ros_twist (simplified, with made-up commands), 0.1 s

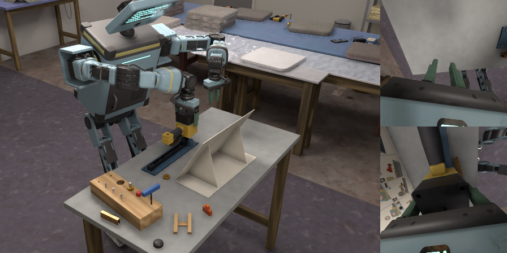R 428 75 141, 0 0 -100, -98 -18 0, 96. L 361 338 146, 1 0 -100, -16 -99 0, 29. Base. Camera 1638 -1111 1042, -62 62 -48, 70 71 2

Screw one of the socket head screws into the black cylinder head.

right_twist: {linear: {x: -0.001, y: 0.000, z: 0.006}, angular: {x: 0.00, y: 0.00, z: 0.00}}
right_gripper: {position: 0.073}
left_twist: {linear: {x: 0.000, y: 0.000, z: 0.000}, angular: {x: 0.00, y: 0.00, z: 0.00}}
left_gripper: {position: 0.029}
cmd_vel: {linear: {x: 0.000, y: 0.000}, angular: {z: 0.00}}
